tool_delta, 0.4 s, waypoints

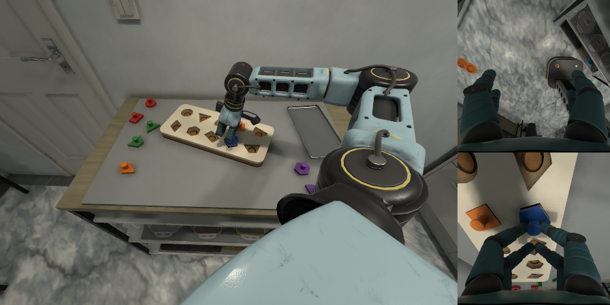R -6 468 460, -16 99 7, -38 0 -92, 12, tips 19 -14 131, 19 15 131, -19 8 129, -19 -7 129. L -532 299 -124, 0 100 0, 73 0 68, 112, tips 19 66 131, 19 -66 131, -19 -66 131, -19 66 131. Base. Head -43 51. Camera 546, 0 78 63, 100 0 0

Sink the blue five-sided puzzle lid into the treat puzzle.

R502500513500500500488t500503499i500495498m500500500r500500500 L500500500 B500500500
